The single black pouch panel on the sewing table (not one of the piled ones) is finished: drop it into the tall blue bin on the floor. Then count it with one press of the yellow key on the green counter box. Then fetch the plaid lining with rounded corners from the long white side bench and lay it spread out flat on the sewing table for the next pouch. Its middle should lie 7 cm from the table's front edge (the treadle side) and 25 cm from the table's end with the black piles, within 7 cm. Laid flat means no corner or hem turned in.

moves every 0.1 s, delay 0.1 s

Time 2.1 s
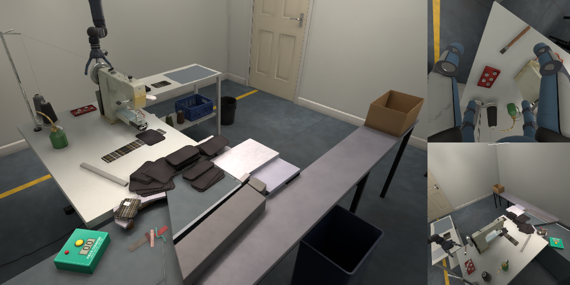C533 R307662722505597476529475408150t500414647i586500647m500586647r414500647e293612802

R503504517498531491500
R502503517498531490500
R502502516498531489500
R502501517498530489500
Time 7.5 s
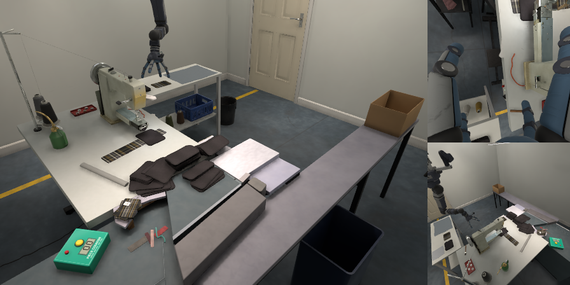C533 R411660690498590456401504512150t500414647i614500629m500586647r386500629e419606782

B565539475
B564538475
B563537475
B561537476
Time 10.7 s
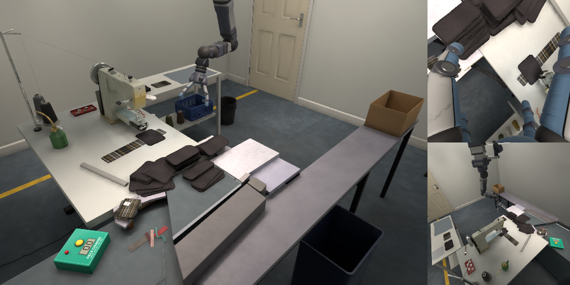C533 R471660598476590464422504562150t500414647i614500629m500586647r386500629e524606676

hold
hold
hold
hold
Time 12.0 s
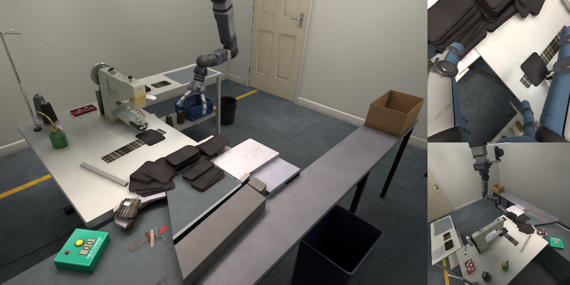C533 R471673598475590464422504563150t500414647i614500629m500586647r386500629e524619676

R500519500e500520500
R500515500e500520500
Re500513500
hold
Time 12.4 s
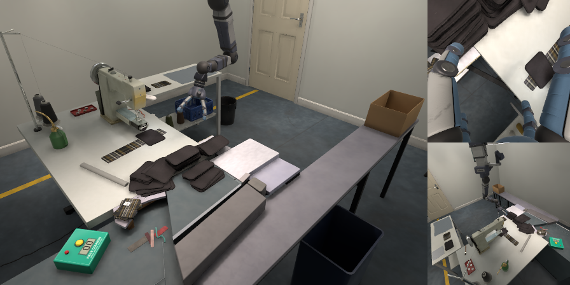C533 R471680598475590464422504563150t500414647i614500629m500586647r386500629e524626676

hold
hold
hold
R492504493500501500500t500502500m500499500
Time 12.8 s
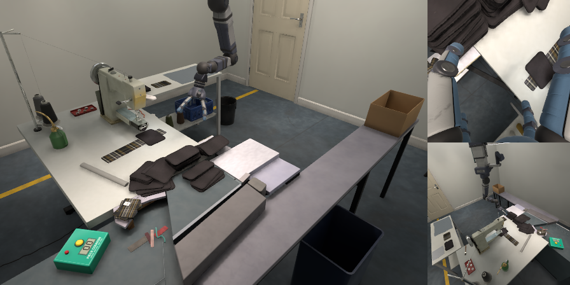C533 R471680598475590464422504563150t500414647i614500629m500586647r386500629e524626676

R483507486500502501500t500505500m500495500
R474508478500503501500t500508500m500492500
R468509475500503501500t500510500m500490500
R461508471500504501500t500510500m500490500
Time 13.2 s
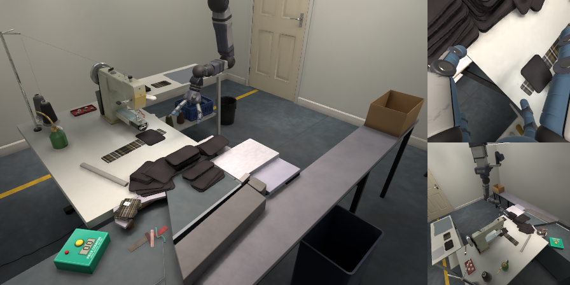C533 R458684588473590465425503566135t500425647i614500629m500575647r386500629e517630665

R457506472500504501500t500508500m500490500
R459503475500504501500t500506500m500490500
R465500479500503501500t500505500m500489500
R474499484500502500500t500506500m500489500
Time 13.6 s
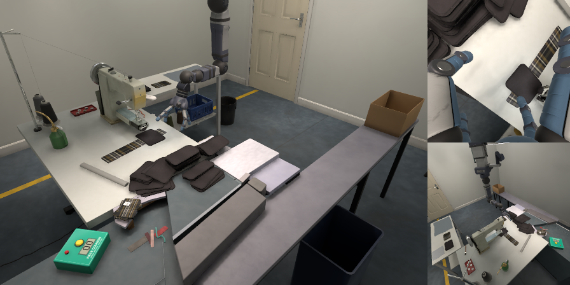C533 R442685578470589466428502570113t500434647i614500629m500562647r386500629e506632650

R481499490500502500500t500507500m500489500
R490499496t500507500m500489500
R497500499t500507500m500489500
R500500500t500508500m500489500
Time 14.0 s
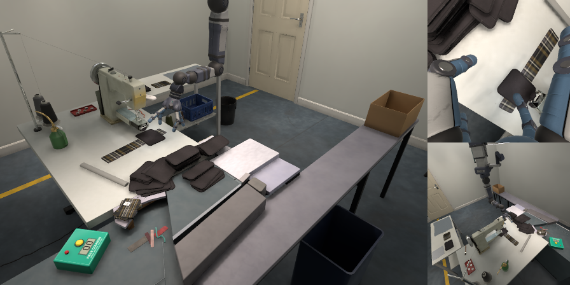C533 R438685576470589467429502571094t500441647i614500629m500551647r386500629e502632646

Rt500508500m500489500
Rt500507500m500488500
Rt500508500m500488500
Rt500509500m500488500
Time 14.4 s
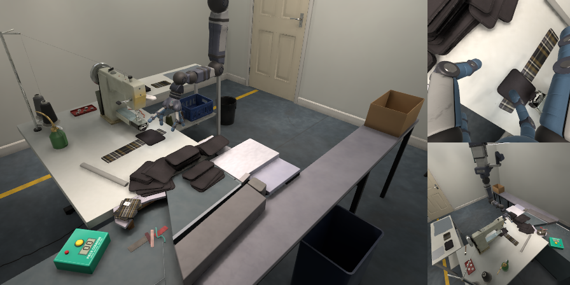C533 R438684576470589467429502571070t500451647i614500629m500537647r386500629e502632646

Rt500511500m500488500
Rt500511499m500494499
Rt500511499m500495499
Rt500511500
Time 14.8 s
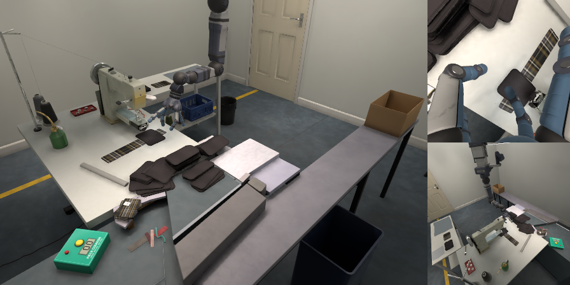C533 R438684576470589467429502571044t500467646i614500629m500527646r386500629e502632646

Rt500505500m500499500
Rt500504498i499500501m500491497r501500501
R498502500t500501500i501500500m500499500r499500500
R494508499502500499500
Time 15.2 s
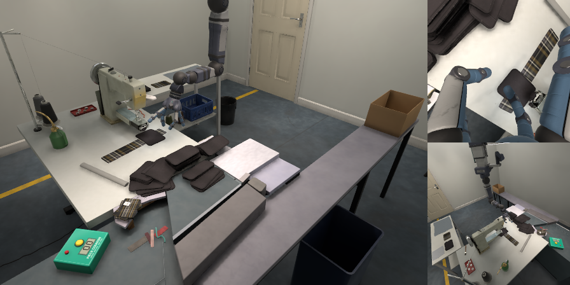C533 R438685576470589467429502571035t500472646i615500629m500522645r385500629e502632646

R490513499505501498500t500505499i498500502m500494498r502500502
R489515499506501497500t500501501i499500500m500502501r501500500
R490515500505500497500t500499500i500500499m500502500r500500499
R489514501505500498500t500500501i502500499m500505502r498500499
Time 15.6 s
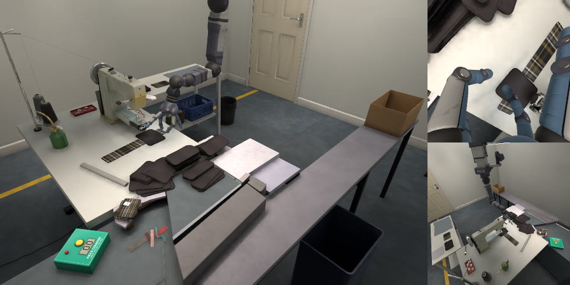C533 R434691576473593474430500571034t500473646i613500630m500523646r387500630e497631640

R490513501506500498500m500503501
R491513501506501497500
R491512502506501497500
R490511502506500497500
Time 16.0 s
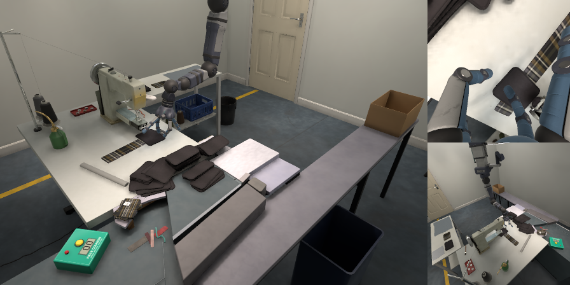C533 R429697577477596483430496572036t500474647i615500629m500525647r385500629e492630634

R491510502506500497500
R492510503506501497500
R494509503506500497500
R493508503506500497500
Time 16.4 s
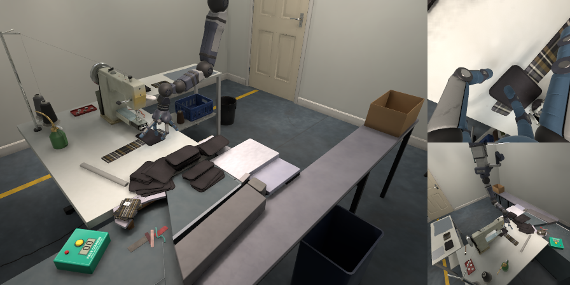C533 R426701578481598490430493571036t500474647i615500629m500525647r385500629e486627628

R493507504506500497500
R494506505505500497500
R495505505505500497500
R496504505506500497500
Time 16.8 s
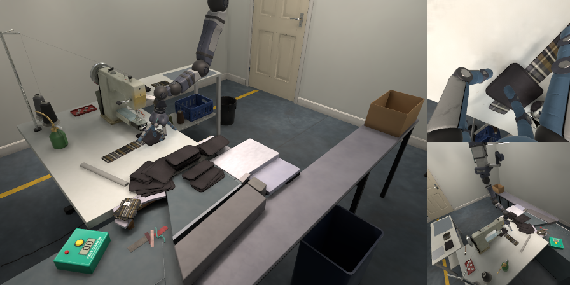C533 R424704580485599498430491571036t500474647i615500629m500525647r385500629e481624623

R496504504506500497500
R496505505505500497500
R496506506505500498500
R497507505504500498500
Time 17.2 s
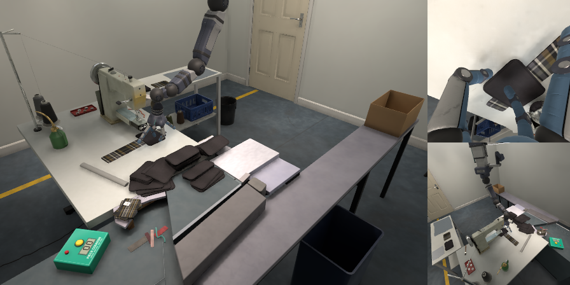C533 R422706583490599507429488570036t500474647i615500629m500526647r385500629e476620618

R497508503
R497509504501500499500
R498510503501500500500
R499511502
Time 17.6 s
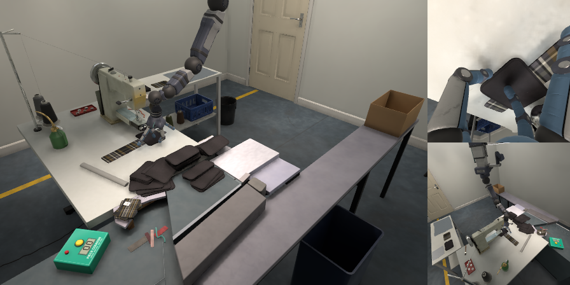C533 R421711584491599509429487569035t500475646i615500629m500526647r385500629e473618616

R500509501500501500500
R501507501
R500506502500500500500
R500505503t500495503
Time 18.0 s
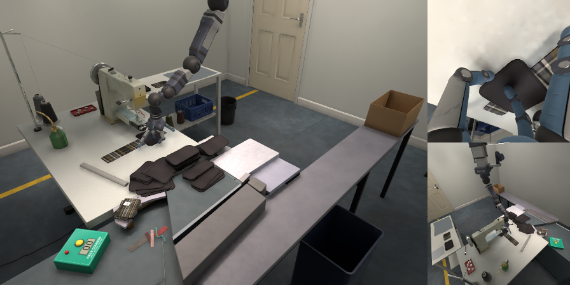C533 R421711584492599508429488570032t500478644i615500629m500526647r385500629e471617615

hold
R501505503t500494504
Rt500497503m500498500
Rt500501502m500495500
Rt500502502
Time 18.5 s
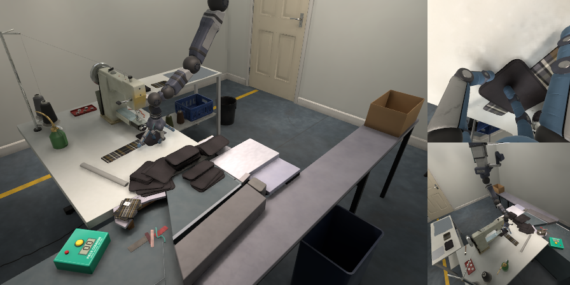C533 R421711583492599508429489570027t500480645i615500629m500523647r385500629e471617616

Rm500495500
Rt500502502m501495500
Rt500502501m501495500
Rt500503501m501494500
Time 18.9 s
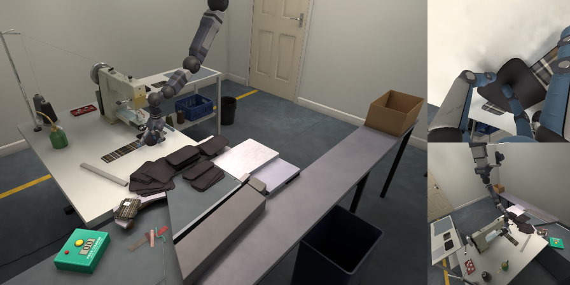C533 R421711583491599508429488570019t500485646i615500629m500519647r385500629e471617615

Rt500503501m500494499
Rt500503501m500499499
Rt500503501
Rt500503501
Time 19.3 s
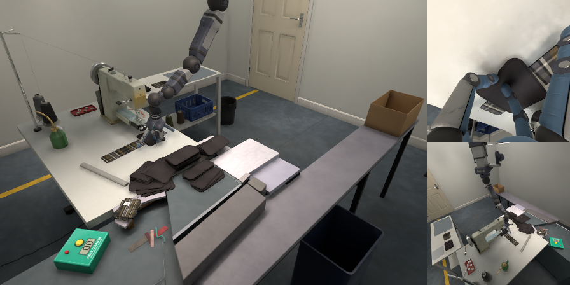C533 R421711583491599508429488570013t500489646i615500629m500518646r385500629e471617615

Rt500503501
Rt500503501m501500500
Rt500504501
Rt500504498i499500501m500492497r501500501
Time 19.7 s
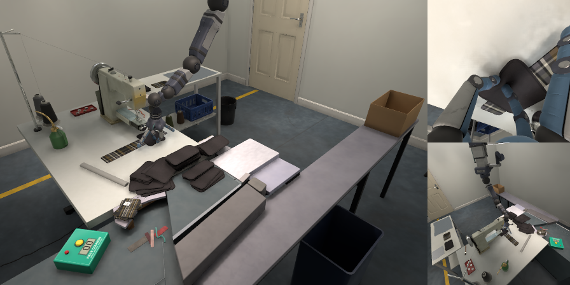C533 R421711583491599508429488570011t500494647i615500629m500521647r385500629e471617615

Rt500511492i495500505m500479489r506500505
Rt500518486i494500505m500468481
Rt500518487i494500505m500470482r506500505
R502502502500500500500i494500505m501473484r506500505
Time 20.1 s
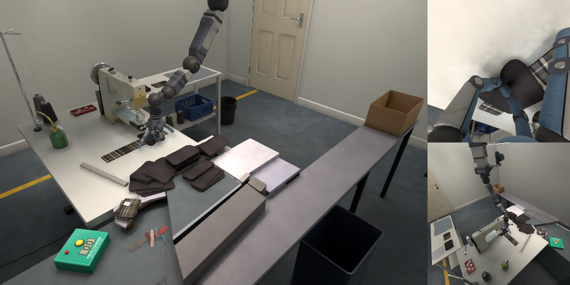C533 R421712584491599508429488570002t500496644i609500634m499513644r391500634e471617615

R500500501500500501500i494500505m501474484r506500505
R499497501499500503500i493500505r507500505
R498492500498500505500
R499488500497500505500
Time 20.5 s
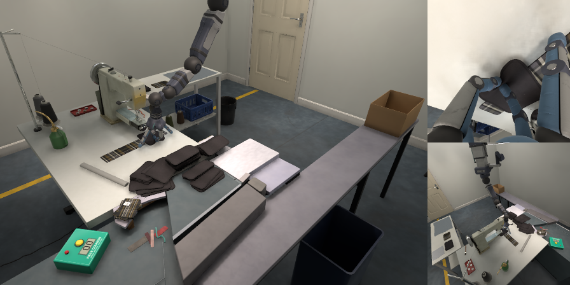C533 R420709584486599506430486570002t500496644i601500640m499513644r399500640e474619617

R500486499497500505500i497500502r504500502
R501485499496500505500i497500502r504500502
R503485499496500505500r504500502
R503484500496500505500r505500502
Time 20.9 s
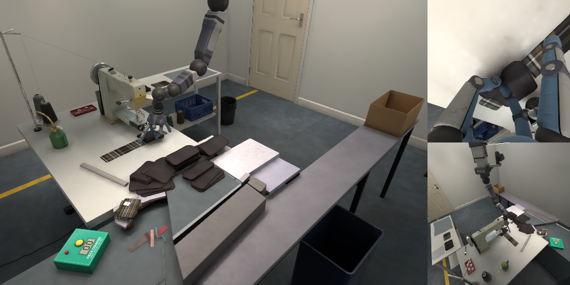C533 R420703584479598501431485571002t500496644i598500642m499513644r404500642e481624622

R504484499495499504500r505500502
R506483497493498504500r505500502
R508480492491497505500r504500502
R512476487488496505500
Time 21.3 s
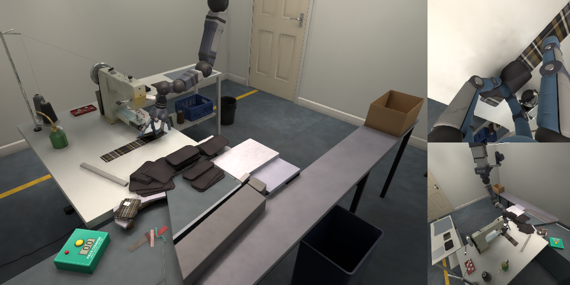C533 R422695582473596491430487570001t500496644i598500642m499513644r409500644e488628629

R518471485486495505500
R528467489485496505500
R542467494484499504500
R552470501483502502500
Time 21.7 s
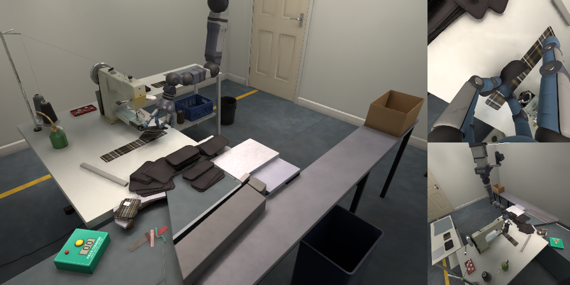C533 R434682576467589469428497569001t500496644i598500642m499513644r411500645e501632643

R557473506484505499500
R555475509485507497500
R550477511486507495500
R542480513488507494500
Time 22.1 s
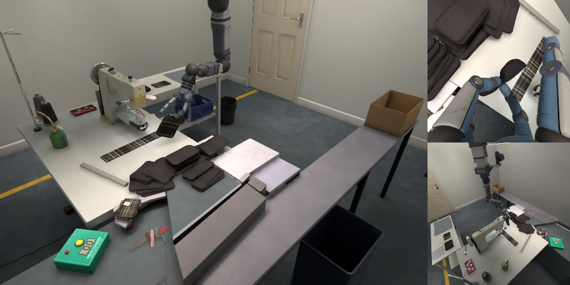C533 R456670580466582453434515574001t500495645i598500642m500513644r411500645e515631663

R531484510491505495500
R520489507494503496500
R510494503
hold
